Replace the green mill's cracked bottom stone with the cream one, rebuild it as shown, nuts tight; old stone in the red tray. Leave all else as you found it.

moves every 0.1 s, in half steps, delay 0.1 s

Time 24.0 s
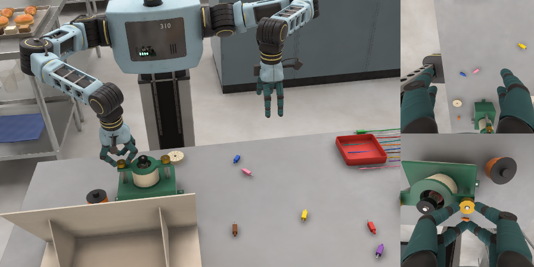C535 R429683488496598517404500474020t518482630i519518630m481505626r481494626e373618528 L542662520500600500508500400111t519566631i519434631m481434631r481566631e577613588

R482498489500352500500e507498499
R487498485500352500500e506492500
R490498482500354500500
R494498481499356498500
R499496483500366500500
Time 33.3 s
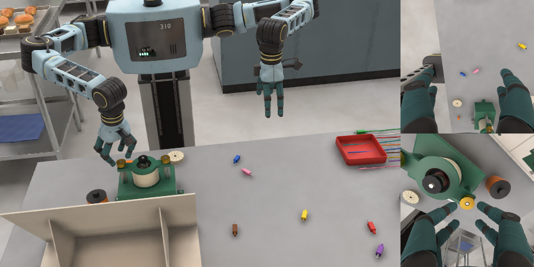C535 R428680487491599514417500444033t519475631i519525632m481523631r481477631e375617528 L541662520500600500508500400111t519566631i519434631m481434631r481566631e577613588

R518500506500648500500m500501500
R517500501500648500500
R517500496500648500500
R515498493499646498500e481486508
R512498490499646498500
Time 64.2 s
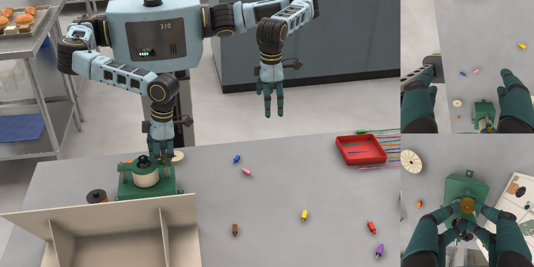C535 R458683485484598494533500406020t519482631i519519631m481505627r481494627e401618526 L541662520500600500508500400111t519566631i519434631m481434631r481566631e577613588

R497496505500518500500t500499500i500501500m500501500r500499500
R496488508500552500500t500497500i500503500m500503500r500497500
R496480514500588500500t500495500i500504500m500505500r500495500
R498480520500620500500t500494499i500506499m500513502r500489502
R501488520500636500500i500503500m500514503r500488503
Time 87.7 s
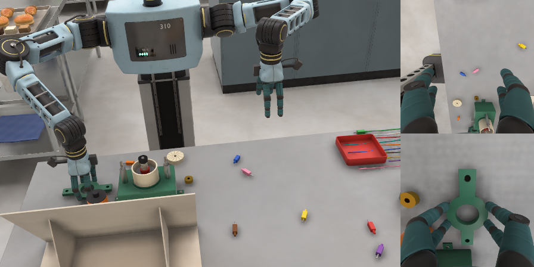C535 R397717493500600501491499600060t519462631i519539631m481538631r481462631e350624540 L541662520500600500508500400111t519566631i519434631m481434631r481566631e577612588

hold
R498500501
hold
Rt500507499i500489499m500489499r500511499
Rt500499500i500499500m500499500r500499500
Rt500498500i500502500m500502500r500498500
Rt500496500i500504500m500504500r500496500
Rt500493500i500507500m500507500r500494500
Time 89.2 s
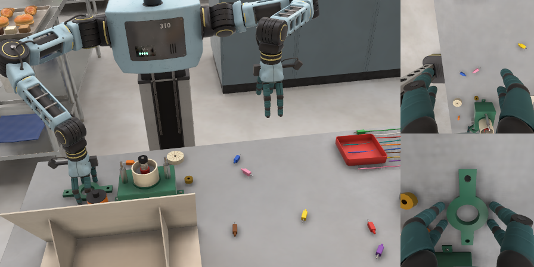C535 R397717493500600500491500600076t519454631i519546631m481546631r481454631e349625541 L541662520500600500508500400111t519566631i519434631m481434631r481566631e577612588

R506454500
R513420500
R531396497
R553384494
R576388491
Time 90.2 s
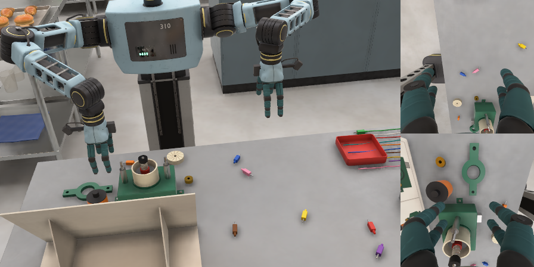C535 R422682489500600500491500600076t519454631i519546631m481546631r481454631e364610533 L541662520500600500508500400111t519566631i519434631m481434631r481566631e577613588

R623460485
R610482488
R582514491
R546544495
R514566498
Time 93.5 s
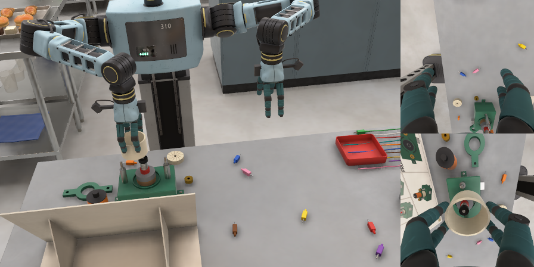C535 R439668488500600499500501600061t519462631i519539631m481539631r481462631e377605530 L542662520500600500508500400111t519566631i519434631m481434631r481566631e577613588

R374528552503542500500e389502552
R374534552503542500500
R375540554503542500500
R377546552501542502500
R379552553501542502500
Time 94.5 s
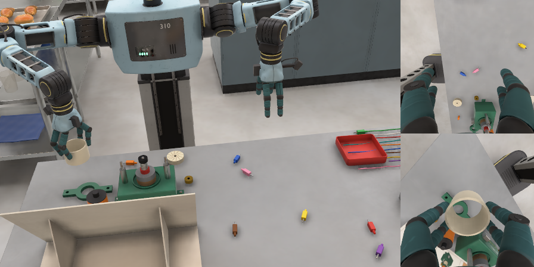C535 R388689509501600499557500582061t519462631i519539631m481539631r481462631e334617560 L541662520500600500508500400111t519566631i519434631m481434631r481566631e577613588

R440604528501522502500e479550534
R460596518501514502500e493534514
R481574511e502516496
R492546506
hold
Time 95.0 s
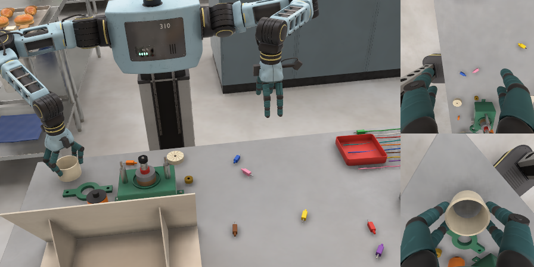C535 R377708514501600500567499574061t519462631i519539631m481539631r481462631e330626568 L541662520500600500508500400111t519566631i519434631m481434631r481566631e577613588

R500506503
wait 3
Rt499508500i500487499m500487499r500512499
Rt500499500i500499500m500499500r500499500
Rt500498500i500502500m500502500r500498500
Rt500496500i500504500m500504500r500496500
Rt500494500i500506500m500506500r500495500
Ri500506500m500506500r500495500
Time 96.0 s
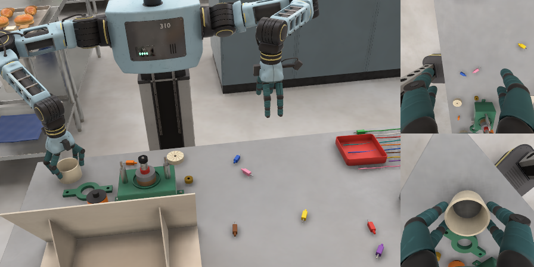C535 R377710514500600500567500574068t519458631i519543631m481542631r481458631e330626567 L541662520500600500508500400111t519566631i519434631m481434631r481566631e577612588

Rt499498500i500502500m500502500r500497500
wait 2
Ri500499500
R501486502
R501464502
R509436498500502500500
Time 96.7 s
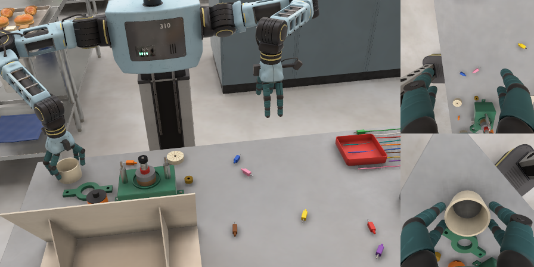C535 R377709514500600500567500574074t518455631i519546631m481545631r481455631e330626568 L541662520500600500508500400111t519566631i519434631m481434631r481566631e577612588

R522414492499508498500
R546406480497516497500
R571412466497524497500
R592424456496530495500
R603436452495534497500e552458416
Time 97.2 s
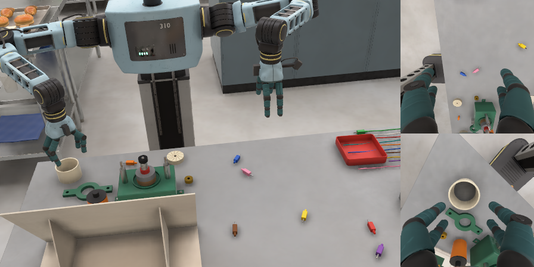C535 R384693511502600498573500568074t518455631i519545631m481545631r481455631e331623565 L541662521500600500508500400111t519566631i519434631m481434631r481566631e577612588

R610446451493538495500e562456416
R613454451492538494500e572456418
R615460450492540494500e577466421
R615466450490540495500e586472425
R615470450490540495500e592476429
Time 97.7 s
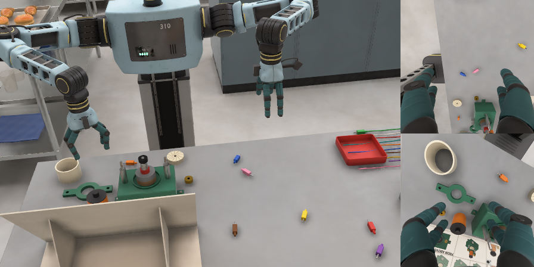C535 R410681498503600493590500543074t518455631i519545631m481545631r481455631e348613544 L541662520500600500508500400111t519566631i519434631m481434631r481566631e577613588

R616474448490538495500e597480436
R616476448490540495500e605482442
R618478450490540495500
R609482455490538498500
R593486461490532498500
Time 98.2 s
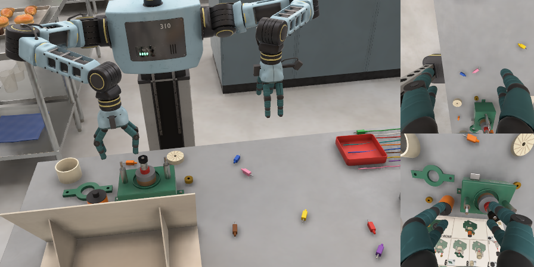C535 R433676487502599487599500517074t518455631i519545631m481545631r481455631e366609533 L541662520500600500508500400111t519566631i519434631m481434631r481566631e577613588

R568490471493522498500
R538494483495512497500
R513498494496506498500
hold
hold
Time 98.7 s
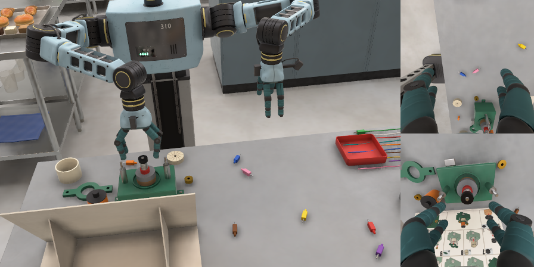C535 R447674481500599483600500501074t518455631i519545631m481545631r481455631e381608528 L542662520500600500508500400111t519566631i519434631m481434631r481566631e577613588

hold
hold
R498518501t500513500i500489500m500489500r500511500
R497534500
R497542500t500512500i500489500m500489500r500511500
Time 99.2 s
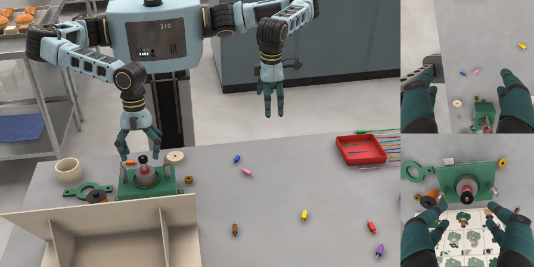C535 R447676481500598482600500501057t518464631i519538631m481538631r481462631e381610528 L542662520500600500508500400111t519566631i519434631m481434631r481566631e577613588

R497538500t500505500i500490500m500490500r500510500
R498524501t500505500i500495500m500495500r500505500
Rt500501500i500498500m500498500r500501500
R498502504t500505499i500493498m500493498r500507498
Rt500501500i500498499m500498499r500502499
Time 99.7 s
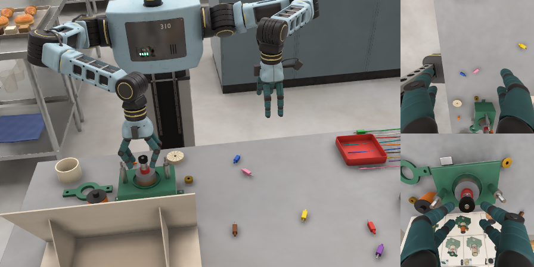C535 R447681480500598482600500500042t518471631i519530631m481530631r481470631e381612527 L542662520500600500508500400111t519566631i519434631m481434631r481566631e577613588

Rt500507499i500490498m500489498r500511498
Rt500505501i500495501m500495501r500505501
R498498501500498500500t500511501i500490501m500490501r500510501
R498498501500496500500t500503501i500498501m500499501r500501501
R498498501500494500500t500505498i500491497m500491497r500509497
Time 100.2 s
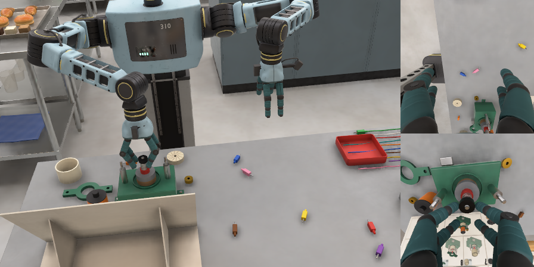C535 R447681480500598483600500501024t518480632i519521631m481520631r481480631e381612527 L542662520500600500508500400111t519566631i519434631m481434631r481566631e577613588

R498500501500494500500t500513494i500480492m500480492r500519492
R498500501500494500500t500521490i500470484m500471484r500529484
R500498503500494500500i500470485m500477488r500523488
R500498503500492500500t500516494i500475490m500490496r500510496
R500498503500490500500t500512496i500482493m500496499r500504499
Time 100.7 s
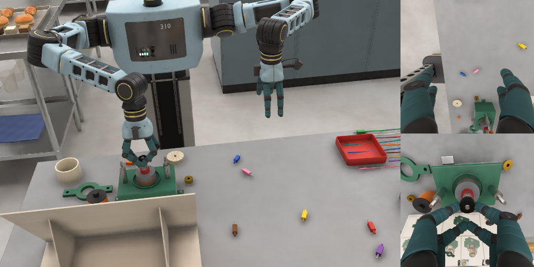C535 R447682480501598483600500506020t519482630i519518630m481505625r481494625e381612527 L541662520500600500508500400111t519566631i519434631m481434631r481566631e577613588

R500498503499486498500
R503498503499478498500i500481493m500495498r500505498
R505498503500450500500
R508498506500420500500
R512498511500390500500t500514496i500479492m500493497r500507497
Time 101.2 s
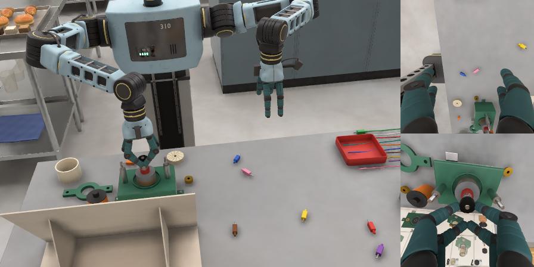C535 R448682481505598483596500527021t519481630i519519631m481506627r481494626e380613528 L541662520500600500508500400111t519566631i519434631m481434631r481566631e577613588

R512498514500370500500t500516495i500476490m500490495r500510495
R511498517500358500500t500518493i500473487m500487493r500513493
R508498519500354500500t500520491i500470485m500485491r500516491
R503498521500352500500t500522490i500468483m500482489r500518489
R498498523500352500500e512516495
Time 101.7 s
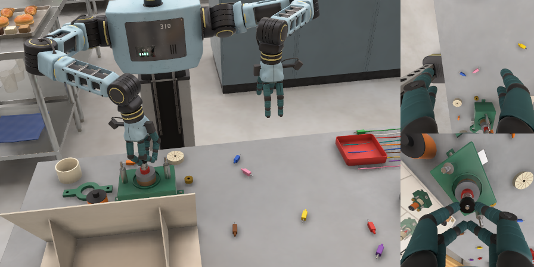C535 R451682484516599495530500595020t519482630i519519631m481505626r481495626e377618527 L542662520500600500508500400111t519566631i519434631m481434631r481566631e577613588

R494498521499352498500t500521491r500517490
R490498522499352498500
R484498519499352498500
R482498516500354500500
R481498511500354500500
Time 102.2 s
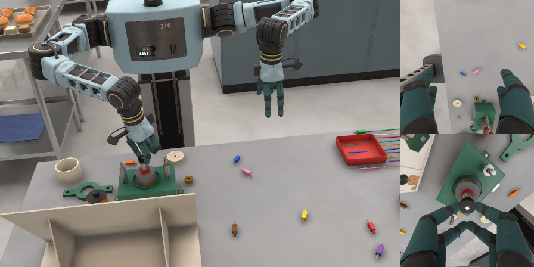C535 R450681488512598513428500569020t519482630i519519631m481505626r481495626e380621526 L542662520500600500508500400111t519566631i519434631m481434631r481566631e577613588

R478498508498354501500
R476498502497352500500
R477498498499352498500
R478498493500352500500
R481498490500354500500
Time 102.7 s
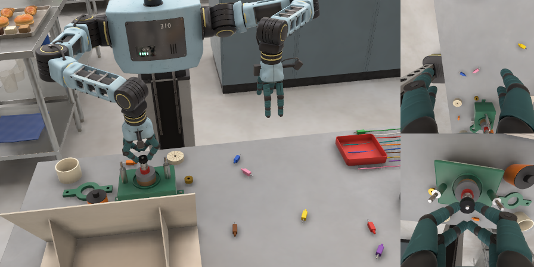C535 R445681489495599516406501466020t519482630i519518631m481505626r481495626e385623525 L542662520500600500508500400111t519566631i519434631m481434631r481566631e577613588

R483498486498354501500
R489498483498354501500e504488502
R492498481498352501500e497488503
R496498480500354500500e494486502
R500498482500366500500
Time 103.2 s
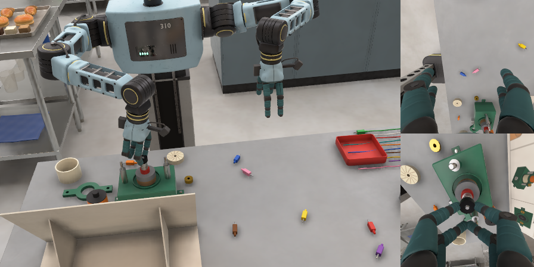C535 R442681485483598500499500400020t519482630i519518630m481505626r481495626e387621525 L541662520500600500508500400111t519566631i519434631m481434631r481566631e577613588

R503498485500386500500
R502498490499424498500
hold
hold
hold
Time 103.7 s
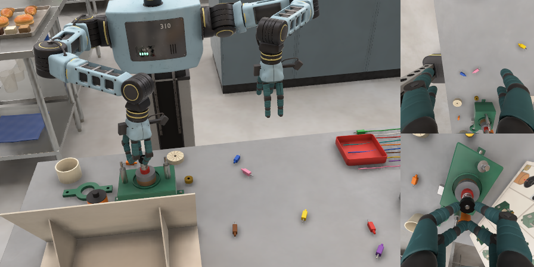C535 R443681483485598491550500413020t519482630i519518630m481505626r481495626e385620526 L541662520500600500508500400111t519566631i519434631m481434631r481566631e577613588

R500498500500500500500
hold
hold
R498498501499508498500t500516494i500475489m500487493r500513493
R498498504499520498500t500506498i500491497m500495498r500505498
R496498508499554498500t500499500i500501500m500501500r500499500
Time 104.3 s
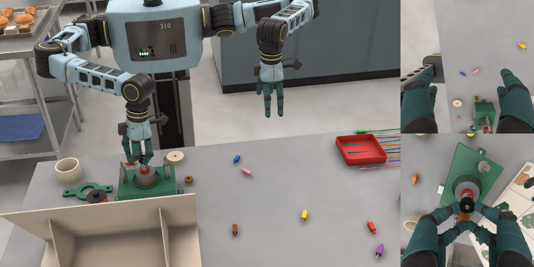C535 R443681483485598492549500413020t519482631i519518631m481505627r481494626e385620526 L541662520500600500508500400111t519566631i519434631m481434631r481566631e577613588

R496498514500590500500t500497500i500503500m500503500r500497500
R497498518500620500500t500496500i500505500m500505500r500495500
R498500520500636500500t500495500i500507500m500512502r500489502
R503500521500644500500t500496500i500503500m500513503r500487503
R505500522500646500500t500499500m500511503r500489503
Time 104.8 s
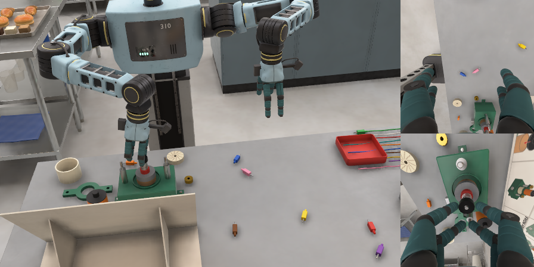C535 R443681486483599504476500403032t519476631i519524631m481514628r481486628e387621525 L542662520500600500508500400111t519566631i519434631m481434631r481566631e577613588

R508500519500646500500m500507502r500492502
R512498514500646500500m500505501
R515498511500646500500m500503501r500497501
R516498507500648500500e481500503
R518500503500648500500e481496503
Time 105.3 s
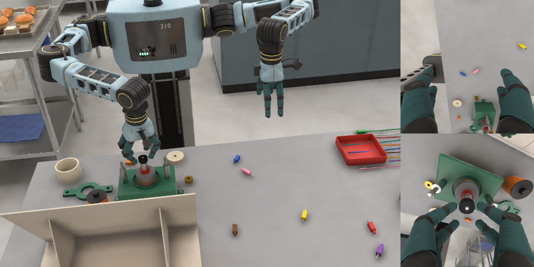C535 R446681489496598517402500478033t519475631i519525631m481524631r481476631e385623525 L542662520500600500508500400111t519566631i519434631m481434631r481566631e577613588

R517500499500648500500
R516500494499646498500
R512498490499646498500
R510498487500646497500
R505498485500648497500
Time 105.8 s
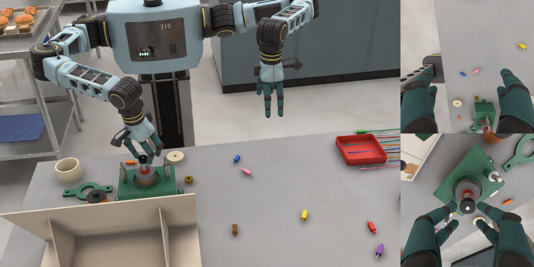C535 R450681488513599510437500578033t519475631i519524631m481524631r481476631e379621526 L542662520500600500508500400111t519566631i519434631m481434631r481566631e577613588

R504498483502648499500
R499498483502646499500
R496498483502646499500e498472504
R491498484500646500500
R486498486500648500500
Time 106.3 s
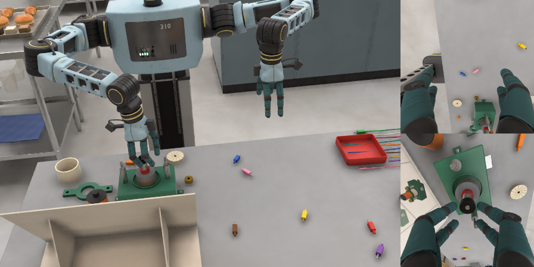C535 R451681483516598493541500591033t519475631i519524631m481524631r481476631e377616527 L542662520500600500508500400111t519566631i519434631m481434631r481566631e577613588

R482498489500646500500
R481498493499640498500
R482498497499626498500
R486498499499586498500
hold
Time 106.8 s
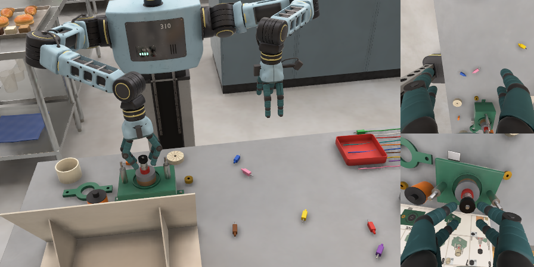C535 R447681481504598483598500519033t519475631i519524631m481524631r481476631e380613528 L542662520500600500508500400111t519566631i519434631m481434631r481566631e577613588

R497500503500514500500
hold
hold
R498498501500496500500t500505500i500495500m500494500r500506500
R498498501500494500500t500502500i500498500m500498500r500502500
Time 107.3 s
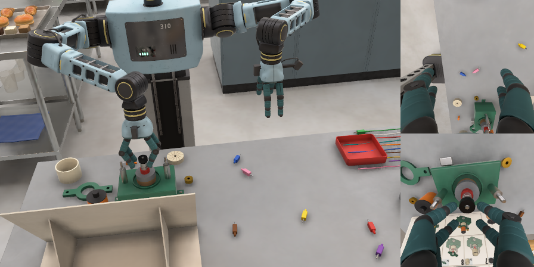C535 R447681481500598482600500500032t519475631i519524631m481524631r481476631e381612527 L542662520500600500508500400111t519566631i519434631m481434631r481566631e577613588

R498498501500494500500t500506498i500490497m500490497r500510497
R498500501500494500500t500504500i500496500m500495500r500505500
R500500503500492500500i500501501
R500498503500490500500t500498501i500502501m500498501r500502501
R500500503500486500500t500501500i500497500m500498500r500502500
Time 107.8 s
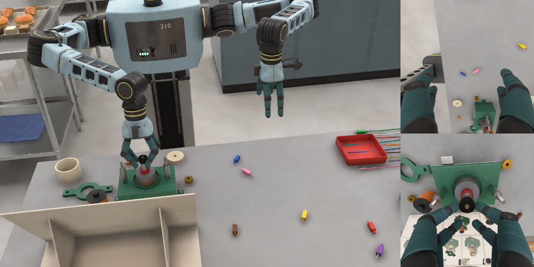C535 R447681480501598482600500505025t519480631i519521631m481516631r481483631e381612527 L542662520500600500508500400111t519566631i519434631m481434631r481566631e577613588

R501500502500476500500t500508497i500487496m500489496r500511496
R505500503500450500500t500515494i500477491m500480491r500519491
R508498506500418500500t500516494i500476489m500480490r500520490
R511498509500388500500t500516494i500476489r500513493
R512498514500368500500i500476490m500488494r500512494
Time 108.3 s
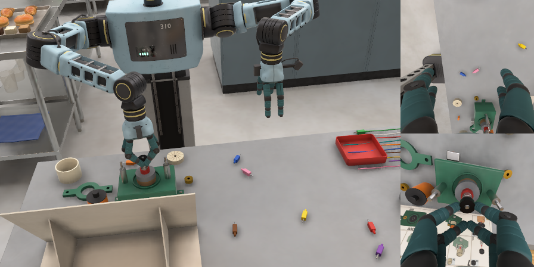C535 R448681481507599484592500540020t519482630i519518630m481505627r481494627e379614527 L542662520500600500508500400111t519566631i519434631m481434631r481566631e577613588

R510498518500358500500
R507496520499354498500
R503498521499354498500e500520497
R498498523500354500500e512516495
R494498521500352500500
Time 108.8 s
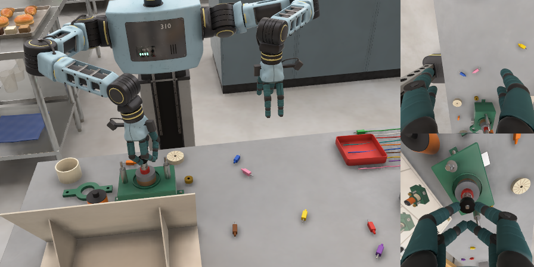C535 R451681484517598496520500598020t519482630i519518631m481505627r481494627e377619527 L542662520500600500508500400111t519566631i519434631m481434631r481566631e577613588

R490498519500352500500
R486498517500352500500
R482498516500354500500
R481498511500354500500
R477498507499352498500
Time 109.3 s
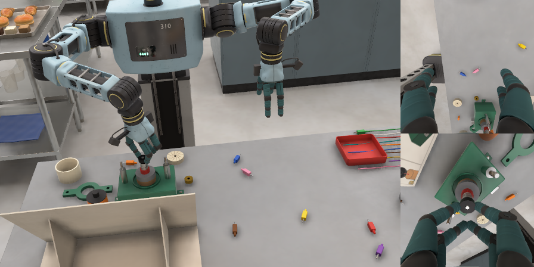C535 R449681489509598515415500553020t519482630i519519631m481505627r481494627e383622526 L542662520500600500508500400111t519566631i519434631m481434631r481566631e577613588

R476498502499352498500
R477498498497352500500
R479498494498354501500
R481498490498354501500
R483498486498352501500e514486498
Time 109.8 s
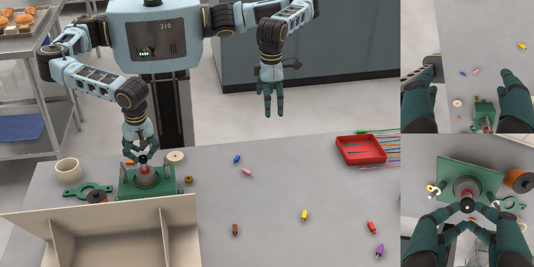C535 R444681489491599515415500448020t519482630i519518631m481505627r481494627e387623525 L541662520500600500508500400111t519566631i519434631m481434631r481566631e577613588

R487498482498352501500
R492498481500352500500
R496498480500356500500
R500498482500366500500
R503498485499384498500
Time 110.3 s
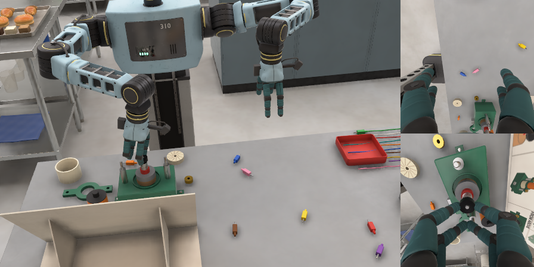C535 R442681485483598501498500400020t519482630i519518631m481505627r481494627e387621525 L541662520500600500508500400111t519566631i519434631m481434631r481566631e577613588

R502498490499422498500
hold
R500498500498488501500
hold
R498498501500500500500
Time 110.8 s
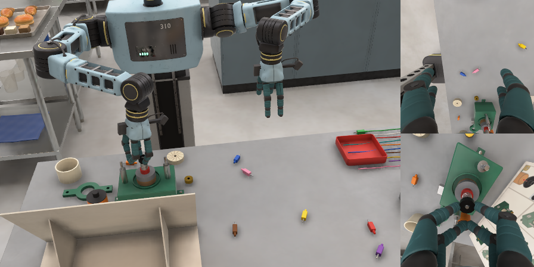C535 R443681483485599491550500413020t519482630i519518631m481505627r481494627e384620526 L541662520500600500508500400111t519566631i519434631m481434631r481566631e577613588

hold
hold
R500498503500506500500t500511496i500481492m500491495r500509495
R498498504500518500500t500504499i500493498m500497499r500503499
R496498508500552500500t500499500i500501500m500501500r500499500
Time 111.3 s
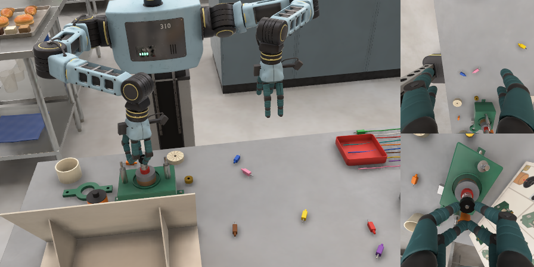C535 R443681483485598492549500413020t519482630i519518631m481505627r481494627e385620526 L541662520500600500508500400111t519566631i519434631m481434631r481566631e577613588

R496498514500588500500t500497500i500503500m500503500r500497500
R496498520500620500500t500496500i500505500m500505500r500495500
R498500520500636500500t500494500i500506500m500513502r500488502
R503500521500644500500t500495500i500504500m500513503r500487503
R507500520500646500500t500499500i500501500m500511503r500489503
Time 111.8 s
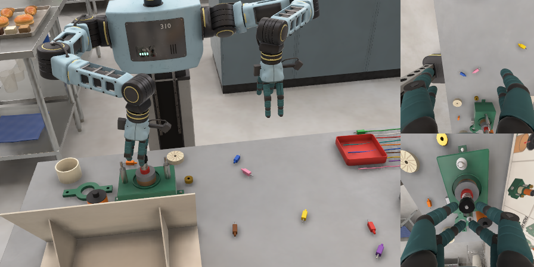C535 R442681485483599502486500401031t519476631i519523631m481512628r481488628e387621525 L542662520500600500508500400111t519566631i519434631m481434631r481566631e577613588

R508498519500646500500t500502500m500507502r500493502e502500499
R512498514500646500500r500496501e491500502
R515498511500646500500
R516500507500648500500m500502500
R518500503500648500500
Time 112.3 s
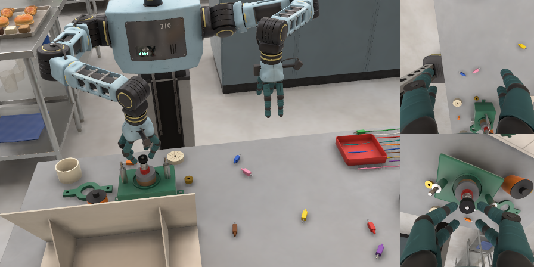C535 R446681489496598517402500478032t519476631i519525631m481523631r481477631e385622525 L542662520500600500508500400111t519566631i519434631m481434631r481566631e577613588

R517500499500648500500r500499500
R516498494499646498500
R512498490499646498500
R510498487500646497500
R505498485502646499500e481482506
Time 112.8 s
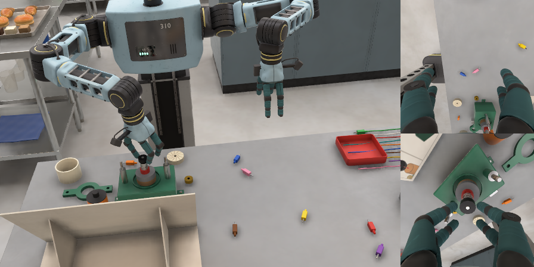C535 R450681488513599510437500578032t519476631i519524631m481525631r481476631e379622526 L542662520500600500508500400111t519566631i519434631m481434631r481566631e577613588

R503498482502648499500
R499498483500648500500
R496498483500646500500
R490498485499646498500
R487500488500646497500
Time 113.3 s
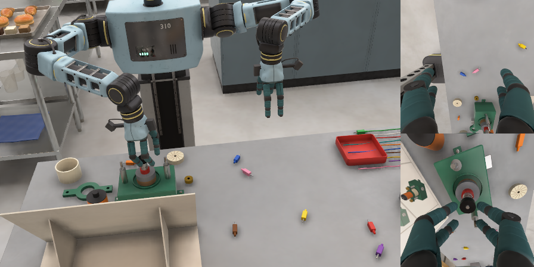C535 R451681483516599494531500595032t519476631i519524631m481525631r481476631e377617527 L542662520500600500508500400111t519566631i519434631m481434631r481566631e577613588

R484498490499646498500
R482500491500640500500
R483498496500626500500e526478499
R486500499500586500500
hold
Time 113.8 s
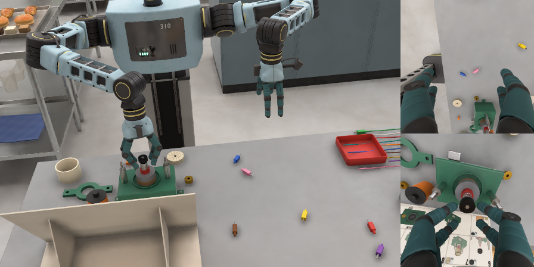C535 R447681480502598483599500512032t519476631i519524631m481525631r481476631e381612527 L542662520500600500508500400111t519566631i519434631m481434631r481566631e577613588

R494498502500514500500
R497498503
hold
Rt500505500i500494500m500494500r500505500
R498498501500498500500t500502500i500498500m500498500r500502500
